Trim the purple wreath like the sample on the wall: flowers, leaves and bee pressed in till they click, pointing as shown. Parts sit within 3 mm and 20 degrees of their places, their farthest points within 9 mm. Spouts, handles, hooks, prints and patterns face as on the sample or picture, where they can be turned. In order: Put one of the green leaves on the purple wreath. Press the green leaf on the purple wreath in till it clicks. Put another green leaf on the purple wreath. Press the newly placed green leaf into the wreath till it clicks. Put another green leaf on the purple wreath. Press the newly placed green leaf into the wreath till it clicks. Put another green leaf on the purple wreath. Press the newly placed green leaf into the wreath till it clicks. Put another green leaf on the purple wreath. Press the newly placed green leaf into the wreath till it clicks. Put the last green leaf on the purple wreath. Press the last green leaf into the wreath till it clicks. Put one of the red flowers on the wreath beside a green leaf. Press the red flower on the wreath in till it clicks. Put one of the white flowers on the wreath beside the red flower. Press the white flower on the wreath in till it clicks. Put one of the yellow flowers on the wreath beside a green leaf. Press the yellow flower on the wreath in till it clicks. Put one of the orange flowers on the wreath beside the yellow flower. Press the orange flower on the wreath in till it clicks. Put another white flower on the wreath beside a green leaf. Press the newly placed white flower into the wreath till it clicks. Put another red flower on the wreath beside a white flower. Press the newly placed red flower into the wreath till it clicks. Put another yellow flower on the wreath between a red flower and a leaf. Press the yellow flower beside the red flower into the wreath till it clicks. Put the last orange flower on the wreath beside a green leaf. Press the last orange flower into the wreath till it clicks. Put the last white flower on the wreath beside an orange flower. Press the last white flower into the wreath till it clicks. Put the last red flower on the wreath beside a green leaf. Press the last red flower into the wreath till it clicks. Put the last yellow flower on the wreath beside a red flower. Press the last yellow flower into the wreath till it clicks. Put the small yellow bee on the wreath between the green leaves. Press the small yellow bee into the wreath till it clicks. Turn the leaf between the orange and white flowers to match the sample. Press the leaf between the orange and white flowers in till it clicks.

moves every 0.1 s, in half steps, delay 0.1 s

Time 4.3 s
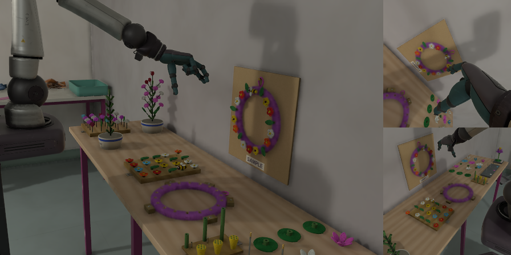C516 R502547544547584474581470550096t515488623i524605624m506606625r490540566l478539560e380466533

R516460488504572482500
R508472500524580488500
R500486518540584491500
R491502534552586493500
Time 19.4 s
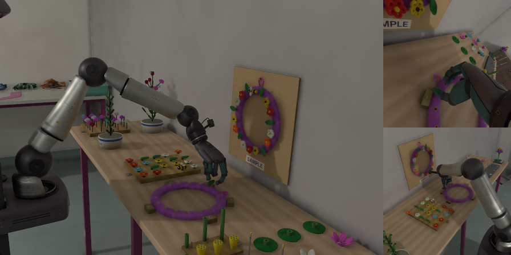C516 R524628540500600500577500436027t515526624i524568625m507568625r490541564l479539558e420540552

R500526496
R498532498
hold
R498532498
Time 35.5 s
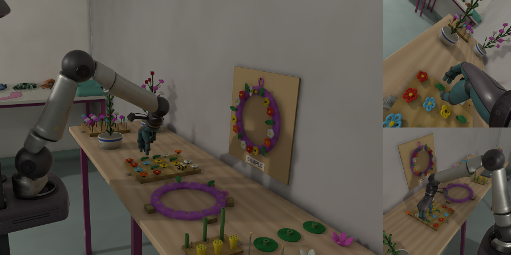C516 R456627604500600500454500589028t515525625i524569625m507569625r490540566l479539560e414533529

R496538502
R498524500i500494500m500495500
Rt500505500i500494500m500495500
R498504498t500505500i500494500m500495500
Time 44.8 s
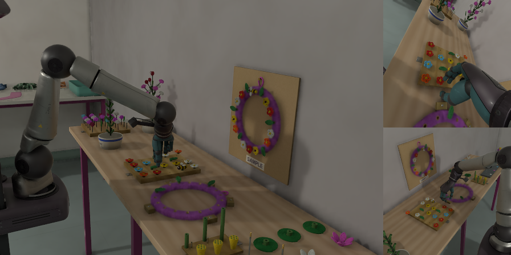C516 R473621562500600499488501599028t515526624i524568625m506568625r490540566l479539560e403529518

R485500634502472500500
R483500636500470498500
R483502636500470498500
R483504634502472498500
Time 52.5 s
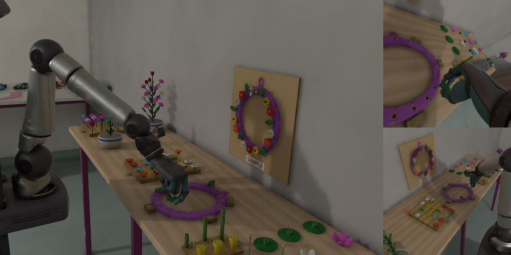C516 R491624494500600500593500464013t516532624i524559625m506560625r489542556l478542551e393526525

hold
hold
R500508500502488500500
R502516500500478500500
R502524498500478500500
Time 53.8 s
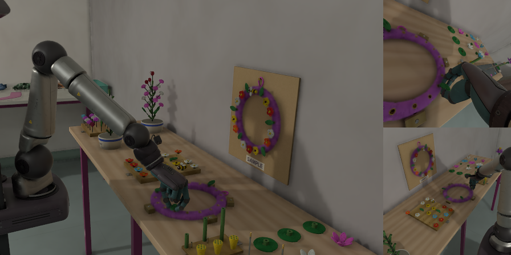C516 R491630494500600500597500474013t516532624i524559625m506560625r489542556l478542551e396527521

R500504500
R500508500t500511497i498493498m500494497
R500510500t500504499i499498499m500498499
R498510500t500499500i500501500m500501500
Rt500497500i501503500m500503500
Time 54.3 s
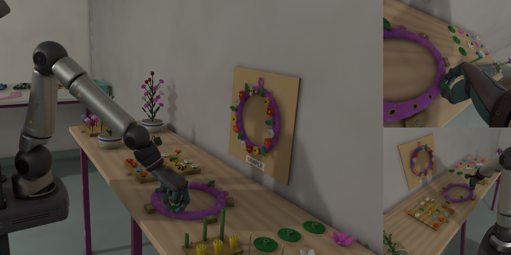C516 R491631494500600500597500474014t515531624i524559625m506560625r489542556l478542551e397527521

Rt500495500i501505500m500505500
R498496498t500494500i500509500m500508500r500500503l500498504
R500490500t500497500i499506500m500506500r500499504l500499503
R500480500r500498507l501498506
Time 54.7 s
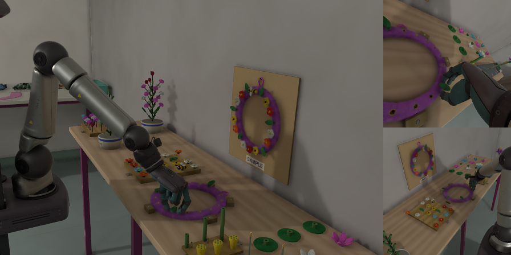C516 R491632494500600500597500474026t515525624i525567625m506567625r490542557l478541553e397527520

R502474500r500499504l501500503
R516476502r500500504l500500503
R530484505r500500502l500500502
R536494505r500500502
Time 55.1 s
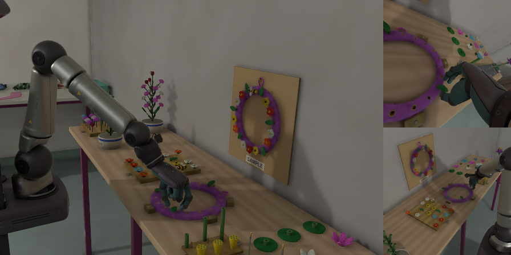C516 R492629494500600500597500474028t515525624i524568625m506569625r490541563l478540557e396527521

R530504505r500500502
R518514502l501500501
R508520502r500499501
R502526500
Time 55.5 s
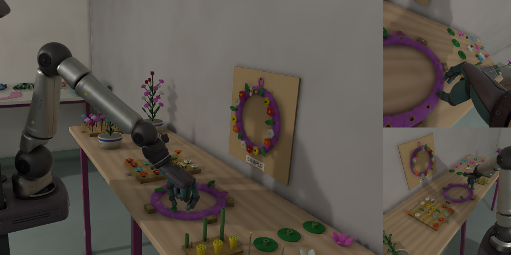C516 R497629494500600500597500474028t515525624i524568625m506569625r490541565l478540559e400528521

R498532500l500499501
R498532500
Rt500502501
hold
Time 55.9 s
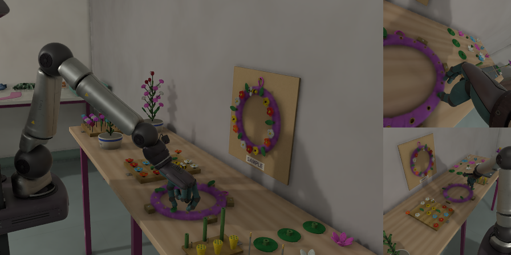C516 R497630495500600500596500474029t515524623i524568625m506569625r490540566l478539560e401528521

hold
Rt501503501
hold
R498528500
R498514500
R498496500
R498480500t501503501
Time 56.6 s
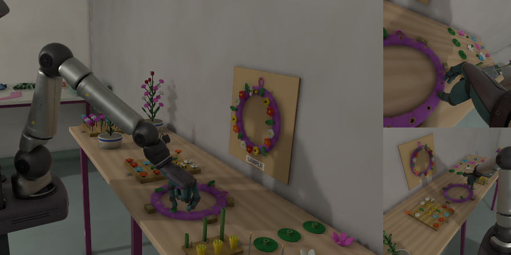C516 R497630495499600500596501474029t515525624i524568625m506569625r490540566l478539560e401528521

R496466502
R492458514500504496500t500501500
R485460532500508498500t500499499
R479468560500516498500
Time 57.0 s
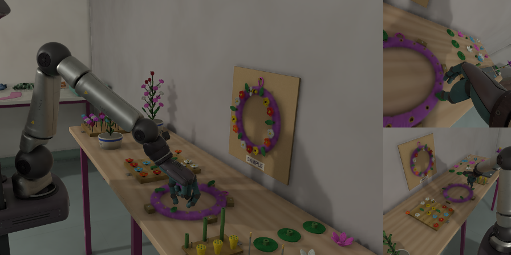C516 R497627495499600500596501474026t515527625i524568625m506569625r490540566l478539560e398528522

R470474581500520500500t500498499
R462480605500526500500
R456488619500530500500
R453494629500534500500
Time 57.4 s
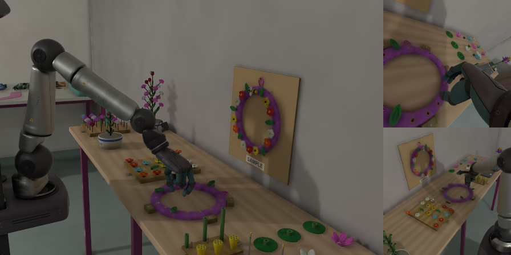C516 R493622506500600500594500465028t515526624i524568625m506569625r490540566l478539560e391526528

R453496631500536500500
R453496633500536498500
R453498633500536498500
R453498633500536498500
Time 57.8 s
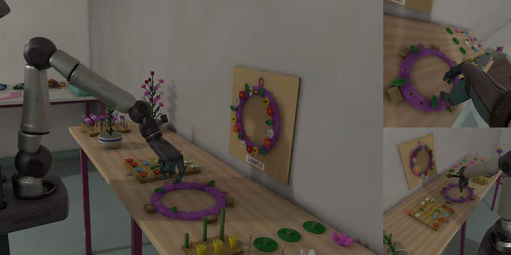C516 R486621527499600500586500448028t515525624i524568625m506569625r490540566l478539560e385525532

R453500633500536500500
R453500633500536500500
R451502633500536500500
R451504633502536500500
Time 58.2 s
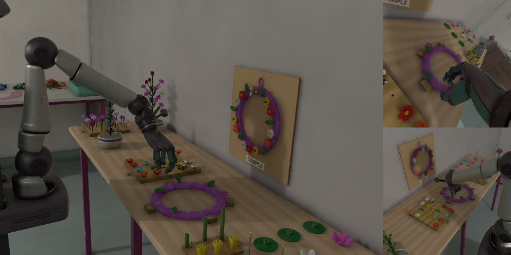C516 R480621545500600500576500435028t515525624i524568625m506569625r490540566l478539560e385525535

R451506633502534500500
R454508625502532502500
R458510611500528502500e537518557
R466512589500524502500
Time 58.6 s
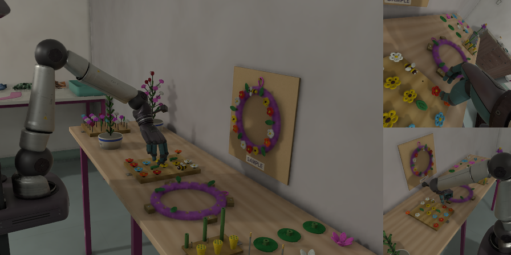C516 R472622569500600500560500420028t515525624i524568625m506569625r490540566l478539560e390527544

R475514570500518500500
R483510542
hold
hold
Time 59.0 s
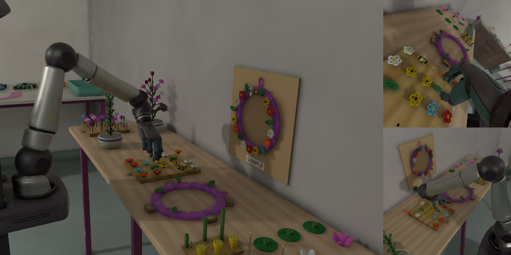C516 R467624581500600499551499414028t515525624i524568625m506569625r490540566l478539560e394529551

R500500500
hold
R500500498
hold
hold
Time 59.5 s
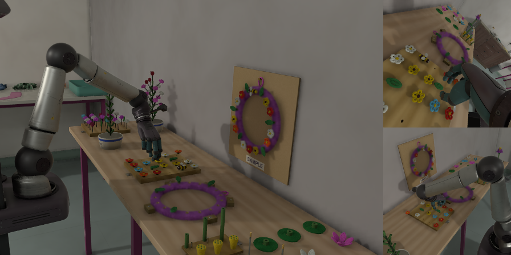C516 R467624582500600500550500413028t515525624i524568625m506569625r490540566l478539560e394530551

R500498496
hold
R500498494
hold
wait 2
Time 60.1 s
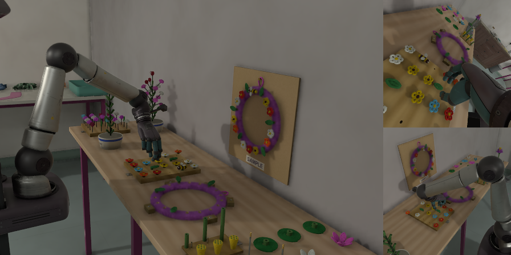C516 R467624582500600500550500413028t515525624i524568625m506569625r490540566l478539560e394529551

hold
R504518496500502500500
R506536492500504500500
R508552490500506500500
R504552492502506500500t500504500i500496500m500495500
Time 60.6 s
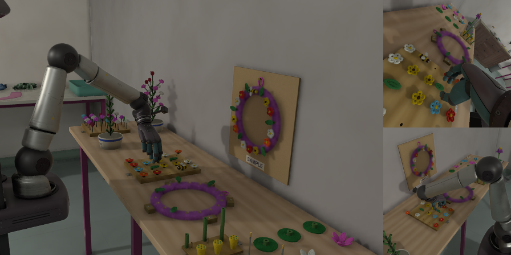C516 R467627581500600499549500413028t515525624i524568625m506569625r490540566l478539560e395530552

R502540494
R500524496t500504500i500496500m500495500
R500510498500502500500t500503500i500495500m500495500
Rt500503500m500495500
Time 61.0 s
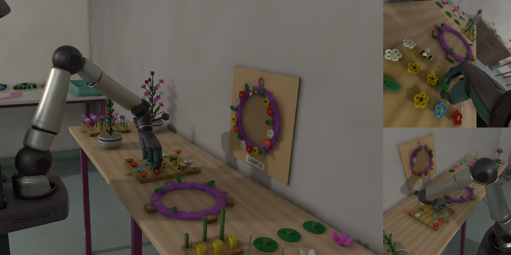C516 R468633581500600500547500412019t515529624i524564625m506563625r490540566l478539560e398532555

Rt500503500i500495500m500495500
Rt500499500i499500500m500495500
Rt500502499i499498499m500499499
Rt500509498i499496499m500497498r500501498l501501498
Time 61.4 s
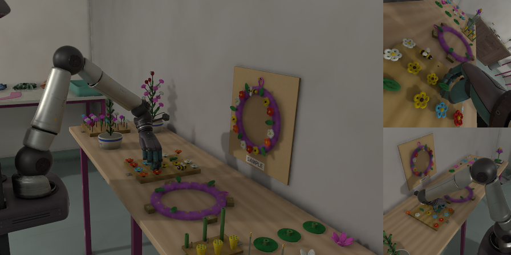C516 R468633581500600500547500412016t515529624i524561626m506559626r490540566l478539560e398532556

Rt501515496i499494498m500495497r500500497
Rt501511497i500495499m500496498l501501497
R500490498i499494498m500495498r500500497
R500480498t501510497m500494498r500500497l501500498
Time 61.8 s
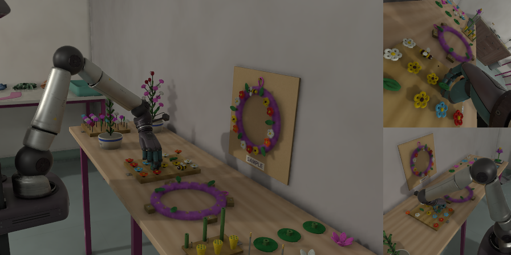C516 R468634581500600500547500412013t515532624i523561625m506559625r490540563l479540558e398532556

R500466498l500500498
R500456496t501511497r500500497l500500498
R506448484500492500500l500500498
R515444470500482500500r500501497l500501498
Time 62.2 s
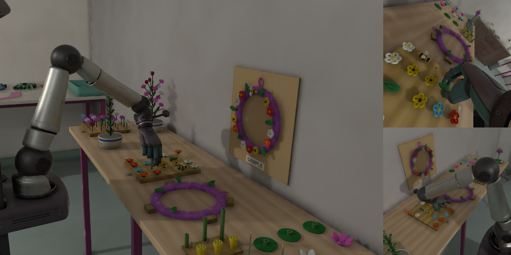C516 R468629581500600500547500412013t515532624i523560625m506559625r490540560l479540555e397531554

R529448449500470500500l500501498
R541456433500458500500
R552466415500448500500r500501498l500501498
R560476403500438500500
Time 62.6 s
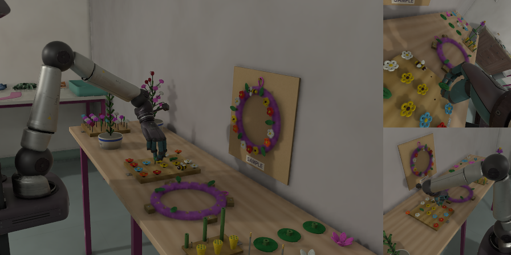C516 R473621574500600500561500420013t515531624i523560625m506559625r490541558l478541552e393528547

R564486395500434498500
R566492391500430498500t501513496i499493498m499493497r500502499
R566496389500430498500t501514496i499492498
R564498391500430500500t502515496
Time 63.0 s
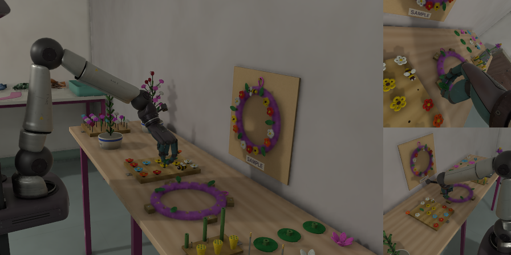C516 R483619558499600500585501447013t515532624i523560625m506559625r490542556l478542551e388525538

R562500395500434500500
R560498401500438498500
R558498405500440496500
R556496407500442496500
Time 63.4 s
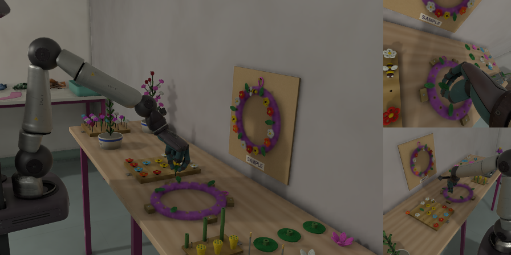C516 R492619542498600500598502480013t515532624i524560626m505559625r490543556l478542551e388525533

R556498407500442498500
R558498403500440498500
R562500399500436498500
R564504395500434496500
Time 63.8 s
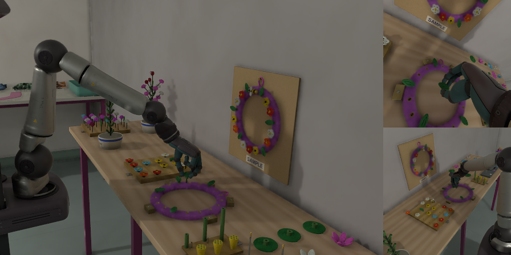C516 R501619528498600500599502511013t515532624i524560626m505559625r490543556l478542551e395526526

R566508393502432496500
R562512399502434496500e582550394
R556516407502440498500e578556398
R543520425500452498500
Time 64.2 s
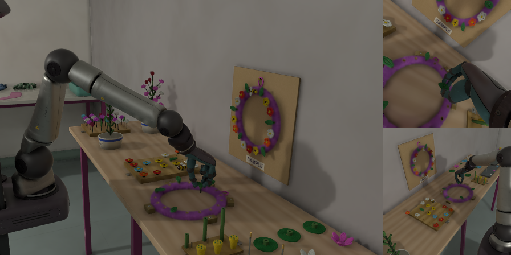C516 R512621512499600500589501545013t515532624i524560626m505559625r490543556l478542551e408532512

R533522443500464498500
R519516464500476498500
hold
Rt500514496i499492497
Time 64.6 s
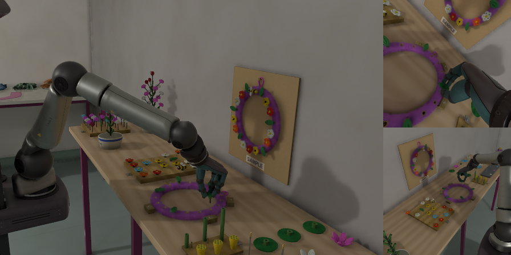C516 R517624503500600500580500561013t515532624i524560626m505559625r490543556l478542551e417539501

hold
R498500500
hold
R498500500500502500500
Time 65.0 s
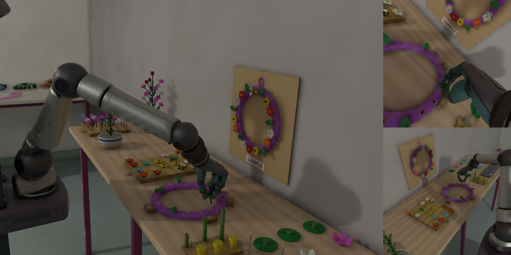C516 R518624502500600500578500563013t514532624i524560625m505559625r490543556l478542551e418540500

R498508502500514500500
R498516504500524500500
R498524504500522500500t502515496
R498524502500514500500
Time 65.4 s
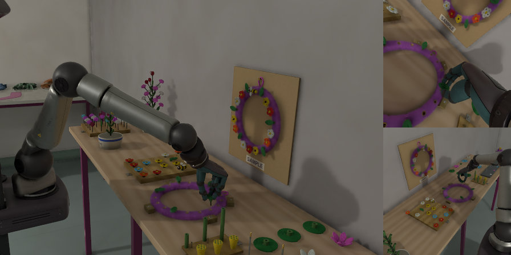C516 R518626503500600500582500557013t514532624i524560625m505559625r490543556l478542551e417540501

R498524500
R498522500
hold
hold
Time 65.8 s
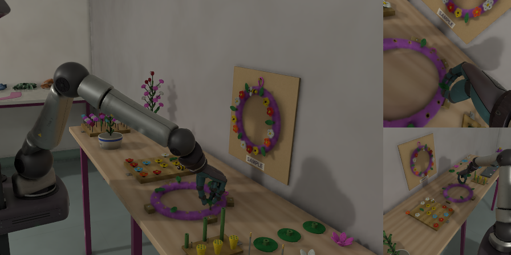C516 R518629503500600500585500553013t515532624i524560625m505559625r490543556l478542551e418540501

R498502500
hold
hold
hold
hold
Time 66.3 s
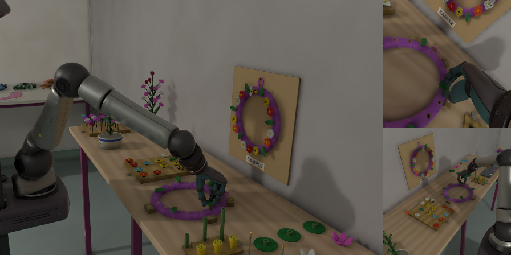C516 R518631503500600500585500553013t515532624i524560625m505559625r490543556l478542551e418540501

hold
R498496502t503515495
hold
hold
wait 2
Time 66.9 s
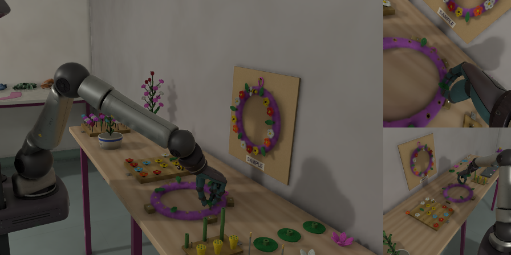C516 R518630503500600500585500553012t516532624i524560625m505559625r490543556l478542551e418540501

R498504502
R498508500t501511497i499494498m500495498
R498510500t500504499i500498499m500498499
R498508500t500499500i500501500m500501500
